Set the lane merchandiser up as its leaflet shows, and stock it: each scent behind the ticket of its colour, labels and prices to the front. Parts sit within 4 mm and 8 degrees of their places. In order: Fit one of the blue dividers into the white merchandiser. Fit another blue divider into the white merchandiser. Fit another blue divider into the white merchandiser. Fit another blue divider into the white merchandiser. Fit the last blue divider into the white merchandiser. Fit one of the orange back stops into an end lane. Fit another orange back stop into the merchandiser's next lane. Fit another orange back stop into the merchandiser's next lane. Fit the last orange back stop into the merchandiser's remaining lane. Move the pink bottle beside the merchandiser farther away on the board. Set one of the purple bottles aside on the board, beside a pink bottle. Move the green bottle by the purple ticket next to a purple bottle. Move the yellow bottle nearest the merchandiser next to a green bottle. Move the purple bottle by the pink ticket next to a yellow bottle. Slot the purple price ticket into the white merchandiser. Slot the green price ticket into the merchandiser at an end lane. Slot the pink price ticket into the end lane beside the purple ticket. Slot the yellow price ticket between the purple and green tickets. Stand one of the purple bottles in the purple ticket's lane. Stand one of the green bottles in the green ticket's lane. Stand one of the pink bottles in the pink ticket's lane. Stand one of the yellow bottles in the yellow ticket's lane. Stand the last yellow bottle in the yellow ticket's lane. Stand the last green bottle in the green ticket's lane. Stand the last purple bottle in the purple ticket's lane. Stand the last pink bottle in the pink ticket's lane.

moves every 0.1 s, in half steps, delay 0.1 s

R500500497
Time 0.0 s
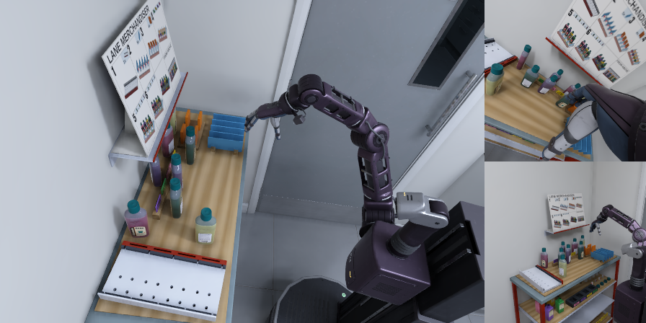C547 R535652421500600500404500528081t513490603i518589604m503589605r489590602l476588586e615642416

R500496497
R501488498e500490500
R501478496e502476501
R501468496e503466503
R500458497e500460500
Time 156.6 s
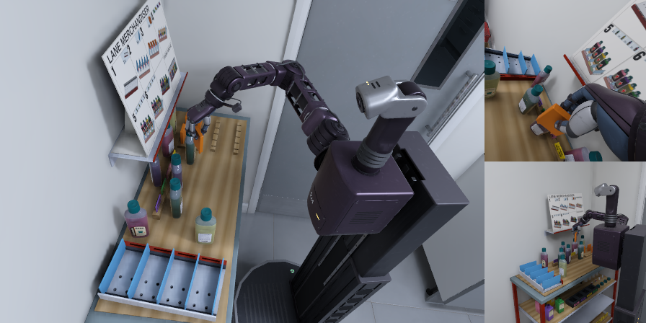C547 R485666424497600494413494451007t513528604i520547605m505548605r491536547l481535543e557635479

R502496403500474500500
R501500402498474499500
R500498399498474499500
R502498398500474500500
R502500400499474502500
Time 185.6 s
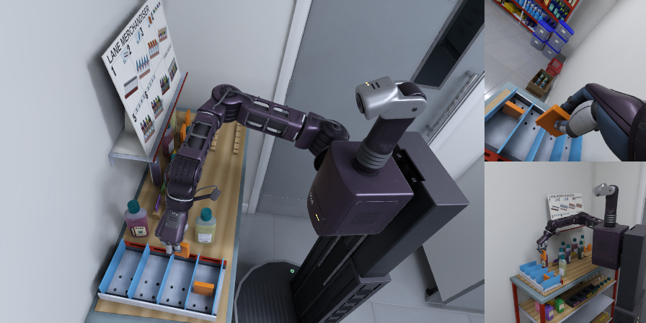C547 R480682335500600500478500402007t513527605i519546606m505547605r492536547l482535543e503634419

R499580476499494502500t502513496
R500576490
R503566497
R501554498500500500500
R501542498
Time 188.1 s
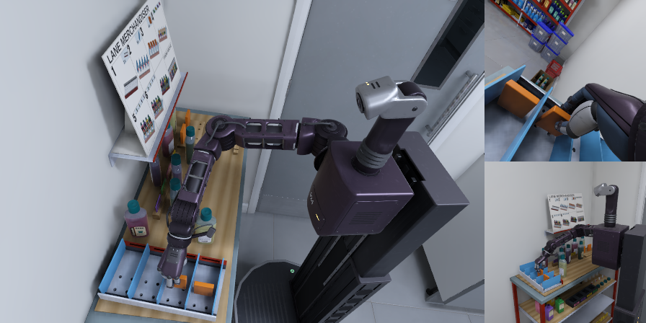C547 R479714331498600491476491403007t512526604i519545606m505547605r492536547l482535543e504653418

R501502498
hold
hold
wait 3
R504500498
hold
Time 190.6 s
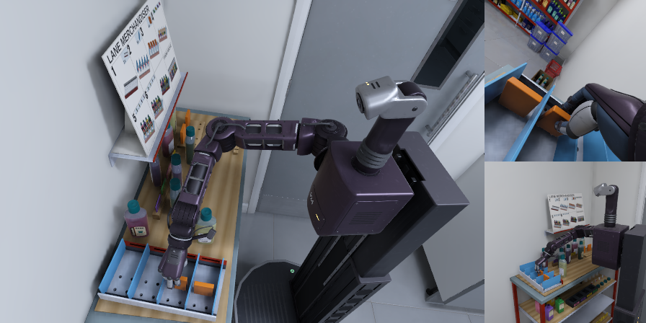C547 R479716331498600491475491404007t512526604i519545606m505547605r492536547l482535543e504654418

R501502498
R503506497
R503508497
R501508498
R501508498
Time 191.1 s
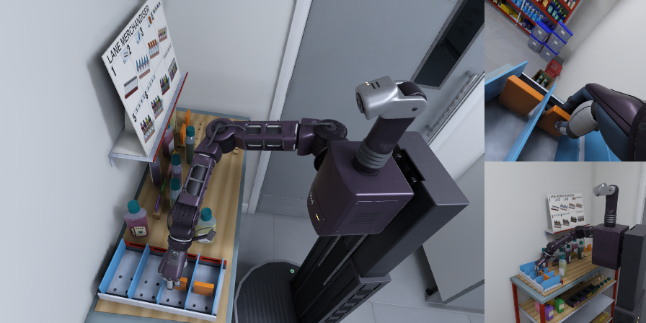C547 R479717331498600491475491403007t512526604i519545606m505547605r492536547l482535543e504655417

R503506497
R503504497
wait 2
Rt502506499i500496498m500498499
Rt500501500i500500501m500500501
Rt500498500i500502500m500502500
Rt500496500i499504500m500504500
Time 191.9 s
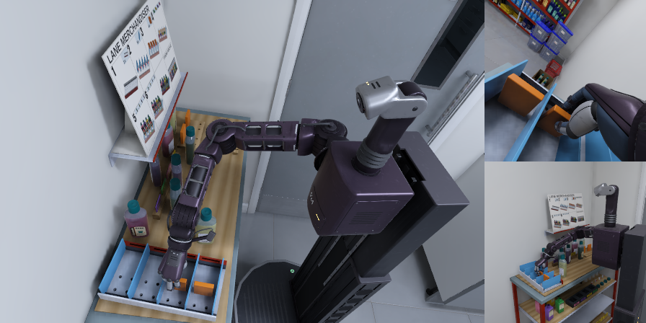C547 R479718331498600491475491403010t512525604i520547606m505548606r492536547l482535543e504656417

Rt500490500i499514499m500512499r500500501l500500501
Rt501489500i500516499m500512500r500497503l501498502
Rt501495500i500511499r500499504l500498504
Rt501500500i501504500m500503500r500499506l500499503
Rr500499505l500500502
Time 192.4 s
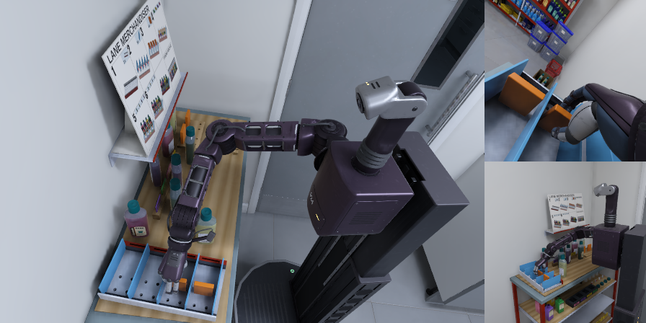C547 R479718331498600491475491403032t512516604i519561605m505561605r492535551l482533546e504656417

Rr500499504l500501503
Rt500501500r500500502
Rr500500501l500500501
Rr500500501l501499502
hold
Rl500500501
R503496500t500503500i500497500m500499500
R503490500t500508499i500495499m500496499r500500498l500500499
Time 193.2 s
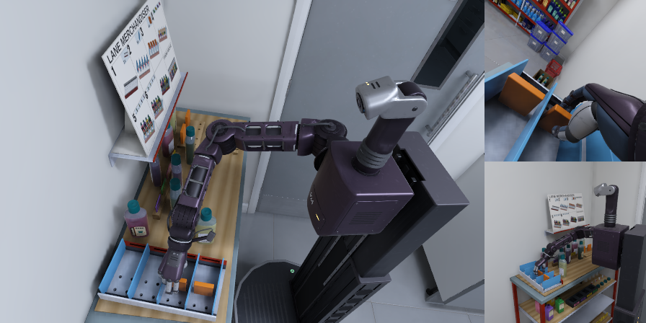C547 R479718331498600491475491403030t513518604i520561606m505560605r492534556l482533550e504656417

R503480500t500503500i500498500m500499500r500500499l501500500
R501468498t500499500r500500501
R501454498i500502500r500500501l500500501e495466506
R502440501
R504430511502502501500
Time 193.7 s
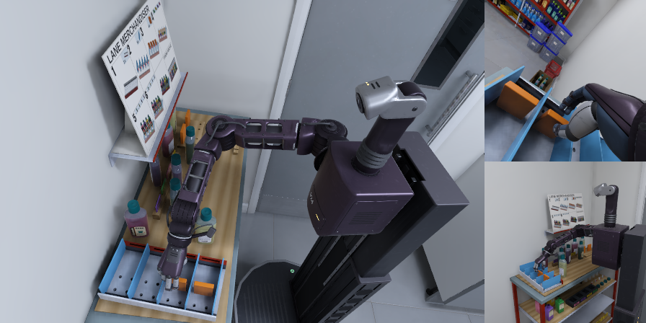C547 R479710331498600491475491404026t513520604i520559605m505559605r492534556l482533550e503649419

R505422528503504503500
R507424545506508505500
R507434560508512506500
R509442570509514508500e521448562
R510448576511514506500e526452563
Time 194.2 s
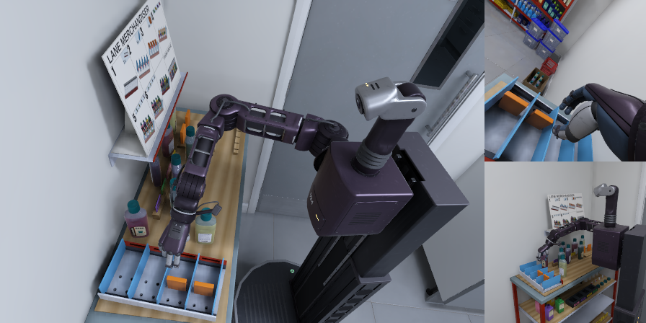C547 R479691343493600496469494405027t513520604i520559605m505559605r492534556l482533550e506636432

R510456579509516505500e530462561
R509464580509518505500
R508472584507518504500
R508476587506520502500
R507480592506522502500
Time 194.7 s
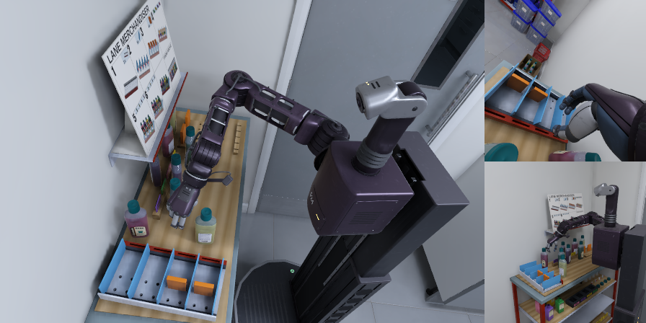C547 R481681365488599504454498411027t513520604i520559605m505559605r492534556l482533550e516629450

R506486593506522502500
R506492593503524503500e560500565
R507496592502524501500e562502559
R507498589503524500500
R504500589503524500500
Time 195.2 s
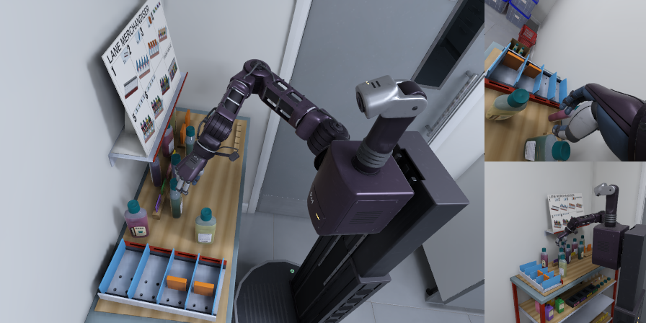C547 R483678391488599509436499423027t513520604i520559605m505559605r492534556l482533550e532630466

R504500589503524500500
R504498592502524501500
R506496590502524501500
R504496592502524501500
R504498592500524500500
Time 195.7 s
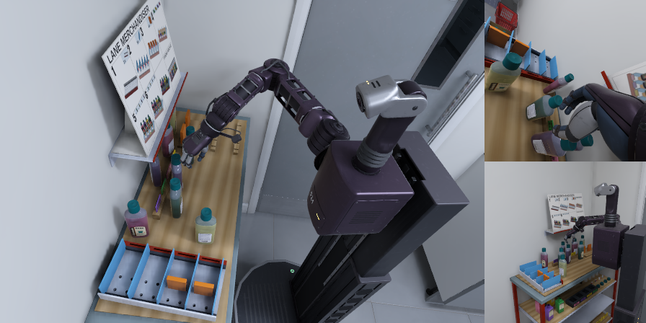C547 R484678416490599512421499439027t513520604i520559605m505559605r492534556l482533550e550635477

R503498591500526500500
R501498589500526500500
R498500590497526500500
R497504588496526502500
R496506590496528502500
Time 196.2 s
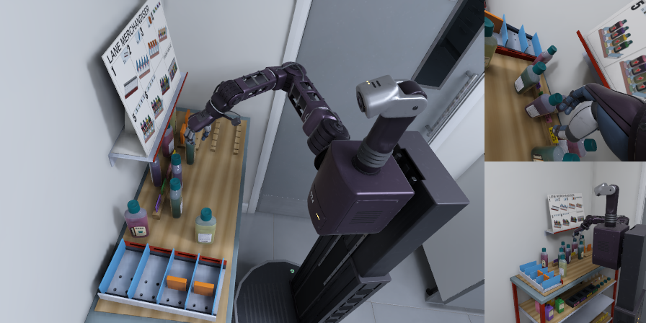C547 R484678441492599512409498459027t513520604i520559605m505559605r492534556l482533550e565639482

R493508590493528502500
R489508592490528502500e529516503
R486510592487528503500
R485512594487528503500
R483516595487530503500
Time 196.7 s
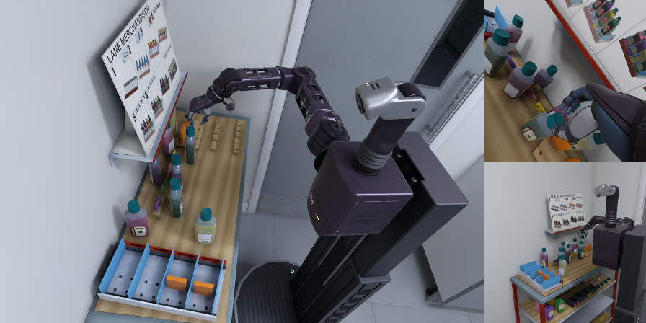C547 R481681466493600505401494485027t513520604i520559605m505559605r492534556l482533550e572642483

R482520594487530503500
R474530585489526504500
R464546566492518504500
R453562547496512502500
R450572526e435494488
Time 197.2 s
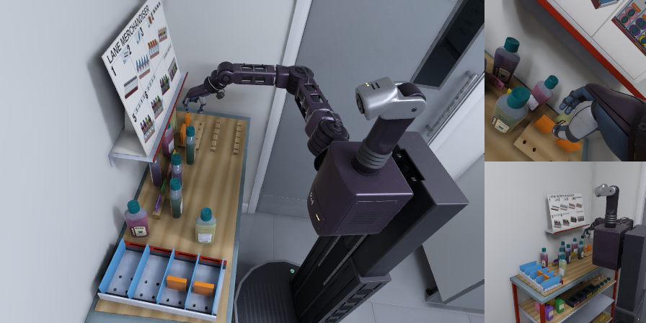C547 R474690488491599495401491507027t513520604i520559605m505559605r492534556l482533550e565642482

R454574511502502501500e433496486
R465570502
R476562498
R487552494
R494540495
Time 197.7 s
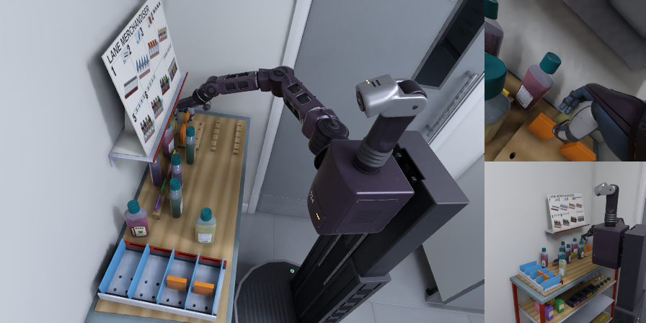C547 R464708491491599495401491509027t513520604i520559605m505559605r492534556l482533550e552643478

R498534493
R499528494
R501524496e485504496
R502520494
R501514496
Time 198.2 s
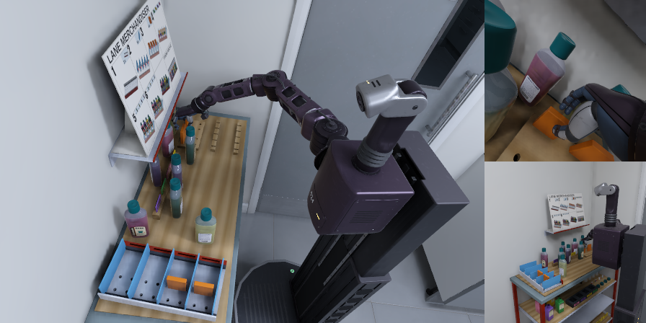C547 R464716491490599496401491509027t513520604i520559605m505559605r492534556l482533550e548645476

R501510496
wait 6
R501498496
hold
hold
hold
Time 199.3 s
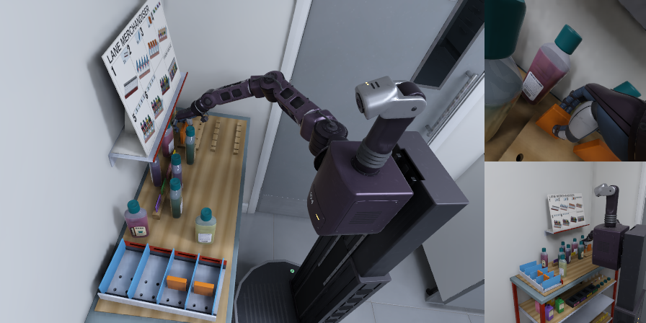C547 R463718490490599496401491509027t513520604i520559605m505559605r492534556l482533550e548646476

Rt500505500i500496500m500495500
hold
Rt500505500i500496500m500495500
Rt500504500i500496500m500495500
Rt500504500i500496500m500495500
Rt500504500i500496500m500495500
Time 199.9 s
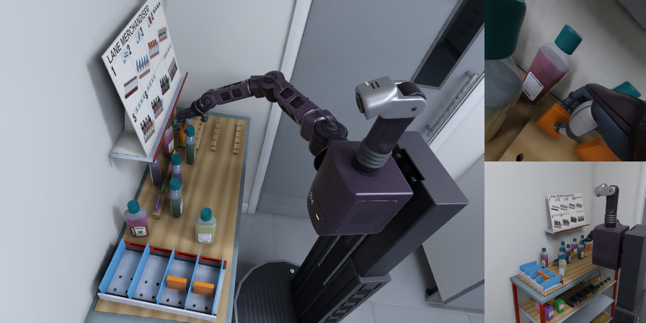C547 R463718490490599496401491509014t513526604i520553605m505552605r492534556l482533550e548646476

Rt500504500i500495500m500495500
Rt500501500i500495500m500497500
Rt500499500i500495500m500500499
R503498497t500503499i500499500m500498499
Rt501509498i499499499m500497499r500500499l500500499
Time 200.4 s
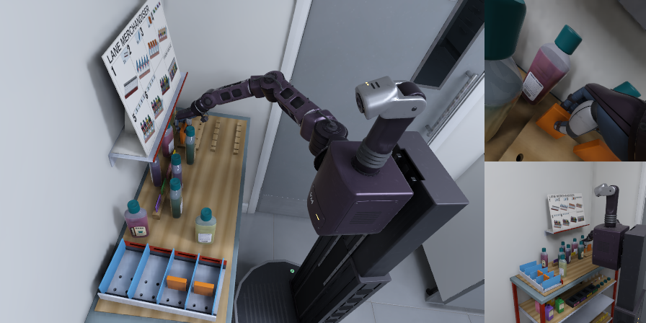C547 R464718490490599496401491509010t513526605i520548606m505549605r492534556l482533550e548646476

Rt501514496i499497498m500494498r500500497l500500498
Rt501514496i499495498m499493497l501500498
R501496496i499494498l501500498
R501492496r500500498l501500498
R503488497r500500498
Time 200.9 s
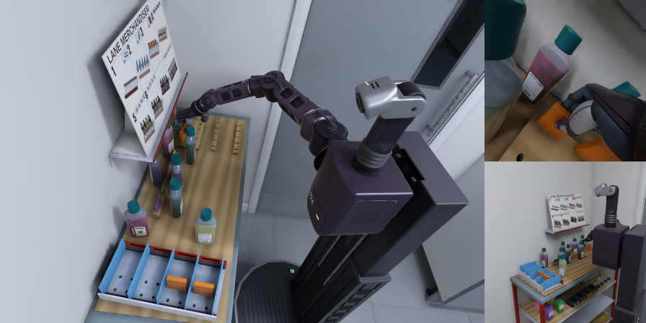C547 R464718490490599496401491509008t513528605i520549605m505548605r492534553l483533548e548646476

R503484497r500500498l500500498
R503482497
R503480497m500493497r500500498l500500498
R504474498
R507466498
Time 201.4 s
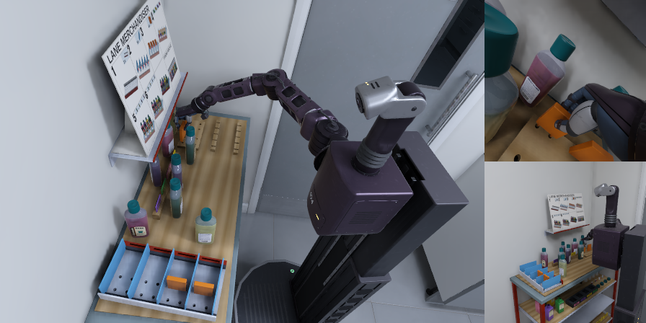C547 R464713490490599496401491509008t513528605i520549605m505548605r492533550l482533545e550644477

R512452495r500501498l500501498
R520442491
R534432487499498502500
R550426484499496502500
R558422480500496503500t500512496r499501499l500501500
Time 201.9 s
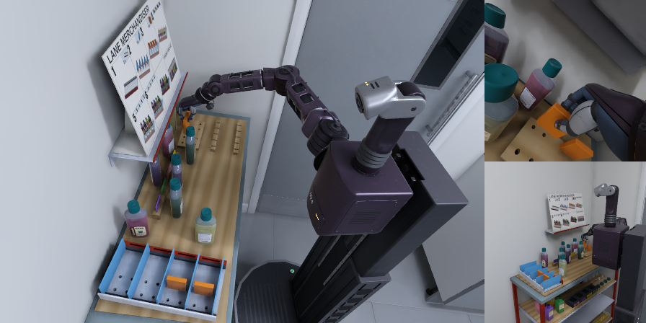C547 R471698489490599496401490508008t513528605i520549605m505548605r492534548l482534543e563642481

R558420478500496503500
R552422468500492500500
R544426453500486500500
R532436436500482500500
R518450422498478499500
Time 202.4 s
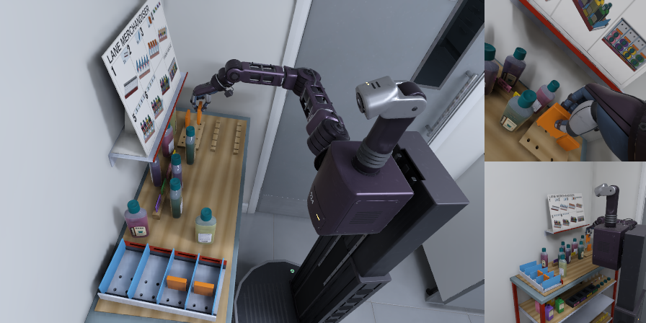C547 R484678479488599496401488499007t513528605i520549605m505548605r491535547l482535543e578644483

R507460410498476499500
R499464403498474499500
R497470404498472499500
R494476404498472499500
R495480402498474499500
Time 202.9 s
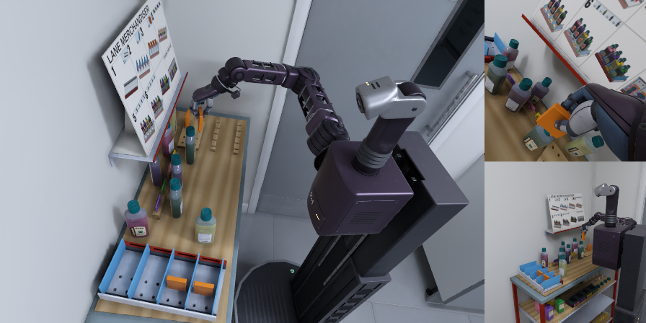C547 R484669455490599493404488476007t513528605i520549605m505548605r491535547l482535543e573642483

R496482401500474500500
R496484401499472502500
R495488405499472502500
R493492406500474500500
R492496403498474499500
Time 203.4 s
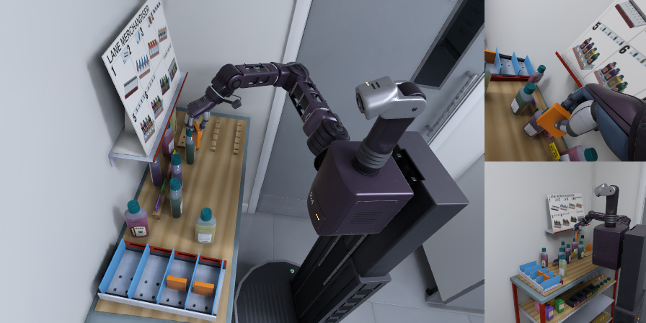C547 R483666429492599490413488453007t513528605i520549605m505548605r491535547l482535543e561637481

R492498400498472499500e441470480
R491498401500472500500e439466476
R488498402500474500500
R488500402500474500500
R488498399499474502500
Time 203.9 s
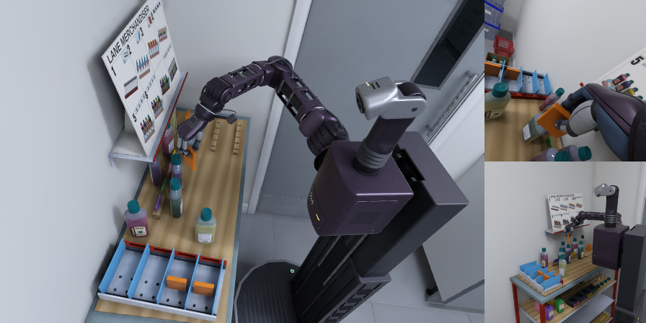C547 R480665403495599489427489433007t513528605i520549605m505548605r491535547l482535543e543630473

R490498399499474502500
R492498400499472502500
R489498403500472500500e435482444
R487500403500474500500e437484438
R488504402499474502500e438492433
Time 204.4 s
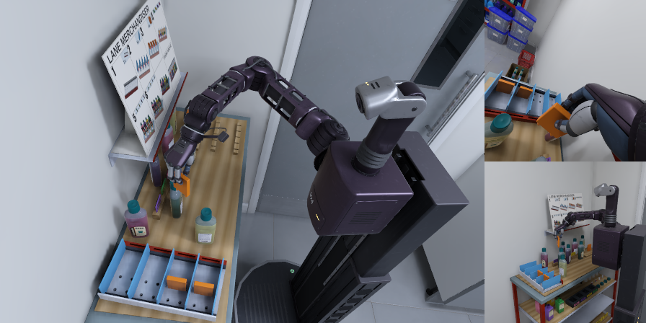C547 R476665377498599488446489417007t513528605i520549605m505548605r491535547l482535543e524626458

R485512402499474502500
R478520404499474502500
R473532410500476500500
R469540415500478500500
R467548421499478502500
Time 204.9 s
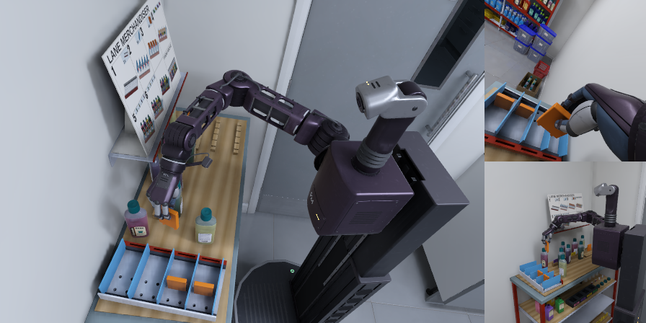C547 R470672352501599488467489406007t513528605i520549605m505548605r491535547l482535543e509630437

R468554426499480502500
R467562434499482502500e474548421
R467568439499484502500e480550418
R471574453500486503500e488554430
R479580472500492503500e495554449
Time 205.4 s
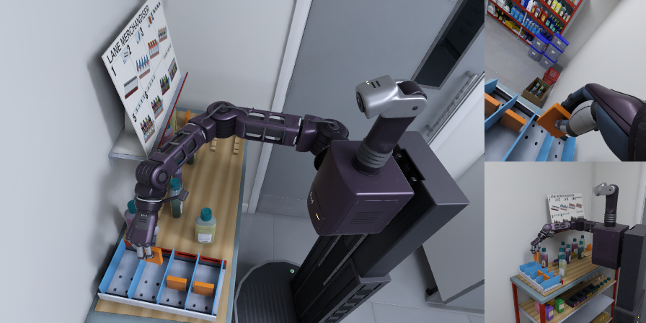C547 R461689335504599487483488402007t513528605i520549605m505548605r491535547l482535543e502644415

R488576490t499512496i499495498m500492496r500501500
R496562499
R500552503500500500500
R499538502
R500534500
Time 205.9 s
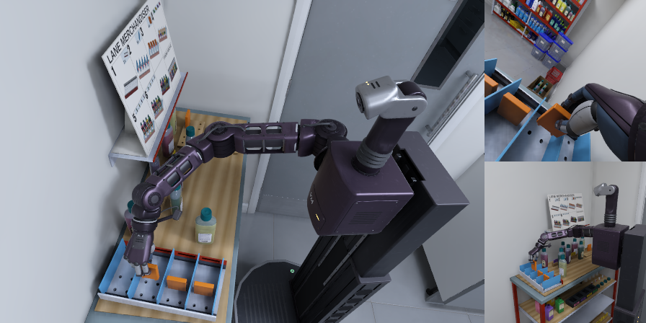C547 R459705335504599487485488402007t512528605i520548605m506548605r491536547l482535543e503654411

R503532497t500512496i500497499
R504526498
R503522500502500501500
R501514498
hold
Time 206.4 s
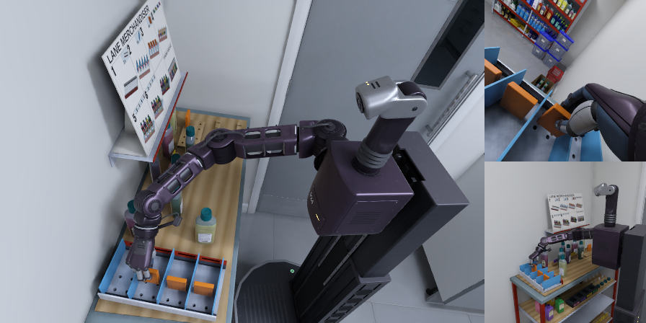C547 R459712335503599488485488402007t512528605i520548605m506548605r491536547l482535543e504659409

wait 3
R503500500
hold
R503500500
hold
Rt501512496
hold
hold
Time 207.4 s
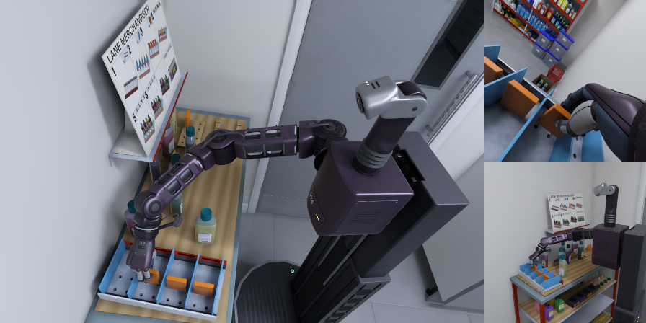C547 R459713335503599488485488402007t512528605i520549605m506548605r491536547l482535543e504659409

hold
hold
R504500498503500500500
R504502498504500501500
R504502498506500502500
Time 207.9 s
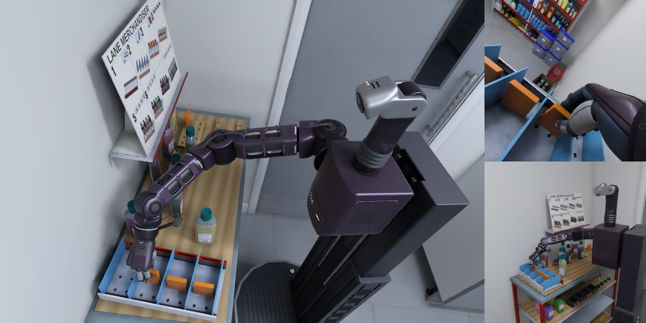C547 R459713335503599489485490402007t513528605i520549605m506548605r491536547l482535543e504658409

R504502498504500501500
R504504498504500501500
R504504498503500500500
hold
hold
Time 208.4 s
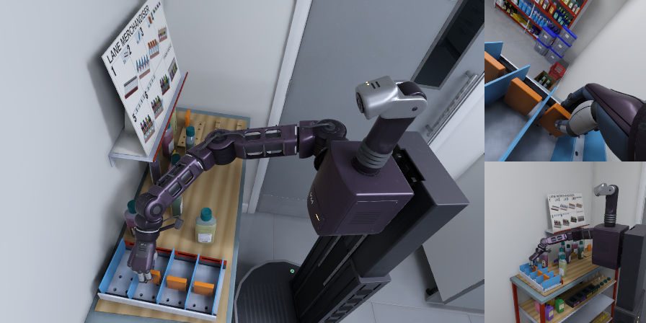C547 R460714335503600492485493401007t513528605i520549605m506548605r491536547l482535543e504658408

R501500498500498500500
R500502497
R501504498500498500500
R503504500
R503504500
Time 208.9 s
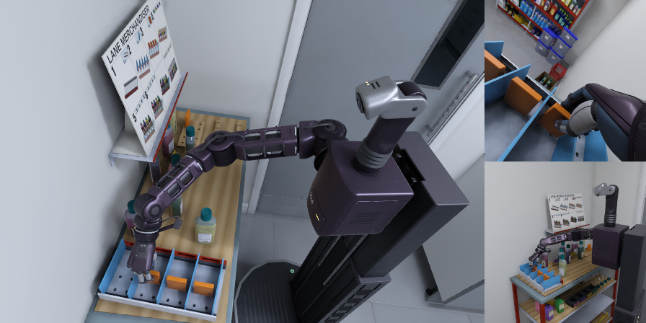C547 R460715335503600492486492401007t513528605i520549605m506548605r491536547l482535543e504659408

hold
R501504498
R501504498
R503502500
hold
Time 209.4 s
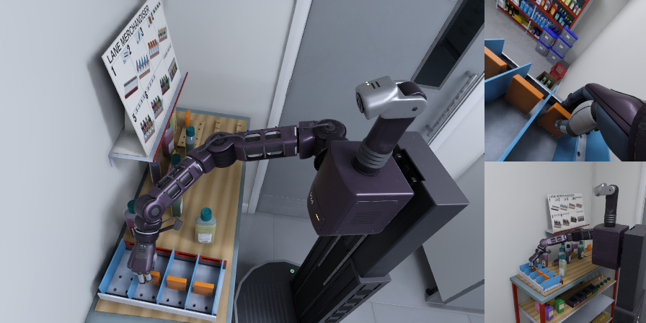C547 R459716335503600492486492401007t513528605i520549605m506548605r491536547l482535543e504660407

hold
hold
R501500498
R501502498t502512496m499491495
R503504497
R503506497
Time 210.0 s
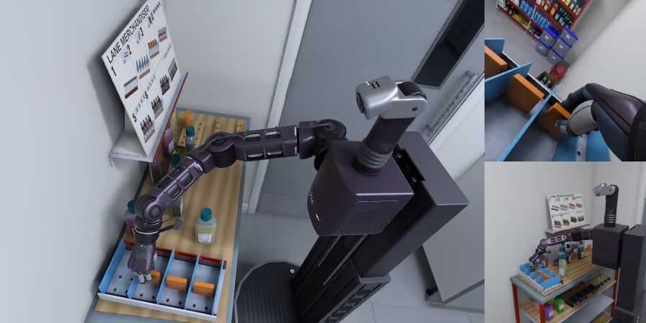C547 R459716335503600492486492401007t513528605i520549605m506547605r491536547l482535543e504660407

R501508498
R501506498
R503504500
R503504500
hold
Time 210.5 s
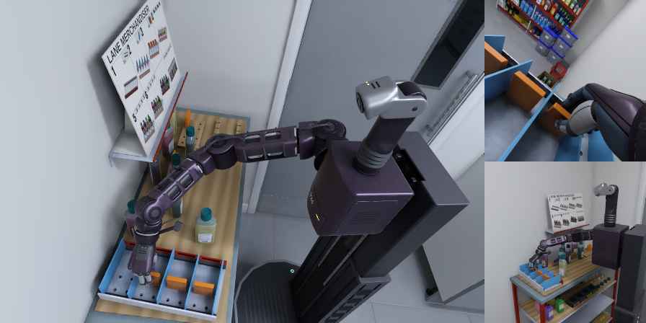C547 R459718335503600492486492401007t513528605i520549605m506547604r491536547l482535543e505661407

hold
Rt500509497i499498499m499494497
Rt500503499i500499500m500498499
Rt500499500i500501500m500501500
Rt500497500i500503500m500503500
Rt500495500i500505500m500505500
Rt500491500i500510500m500511500r500500501l500500501
Rt500494500i500508501r500498505l500498505
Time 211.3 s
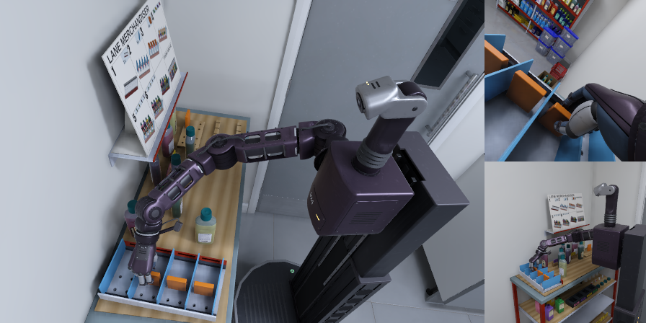C547 R459719335503600492486492401015t513524605i520552605m506552605r491536547l482535543e505661407

Rm500506501r500499504l500499503
Ri500501500
Rr500499503l501499502
Rl501499503
Rr500499503
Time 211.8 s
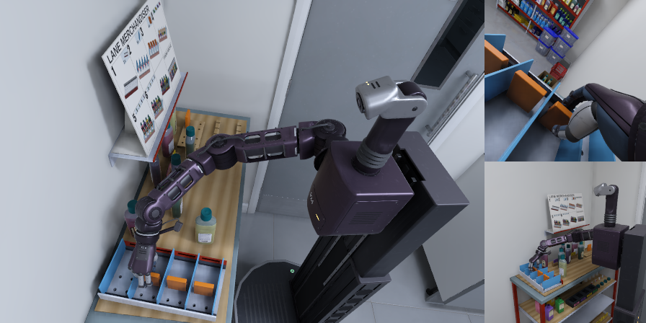C547 R459718335503600492486492401027t513519605i520559605m506559606r492534553l482533548e505661407

hold
Rl500500501
Rr500500501
hold
R503492497
R501484498e495484503
R501472498
R503460500
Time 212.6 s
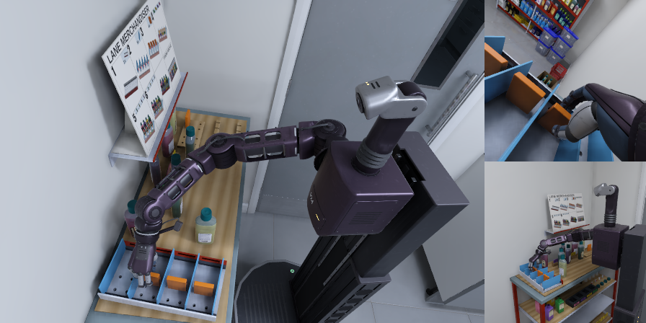C547 R459716335503600492486493401027t513519605i520559605m506559606r492533555l482533550e504658408

R503448500
R504436501502500501500
R513426513503504503500
R521422531503510505500e497432557
R531430547506516508500e507424576
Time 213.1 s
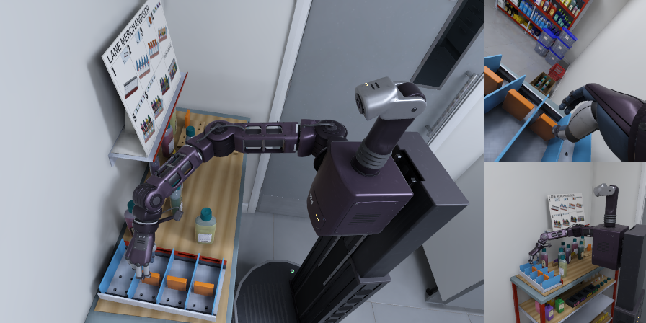C547 R461700337501600493484494402027t513519605i520559605m506559606r492533555l482533550e503646416

R542438559508520509500
R545446565508522509500
R540450567508522509500
R537456572508522509500
R531462578508524506500
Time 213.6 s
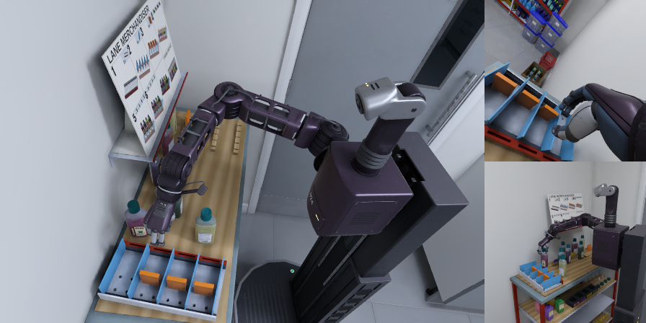C547 R470685354491600500466497406027t513519605i520559605m506559606r492533555l482533550e509629437

R529470584506526505500e545466571
R525478586505524504500
R521482590506524502500
R518486591504524501500
R516492591504524501500
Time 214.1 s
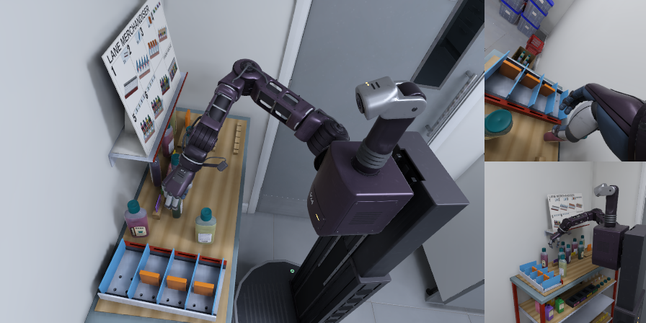C547 R477678378488599507445499416027t513519605i520559605m506559606r492533555l482533550e523624456

R513496594503526500500
R513498594503526500500e565510559
R512498593503524500500e566512552
R513500591503524500500e567520548
R514500590502524501500e570526545
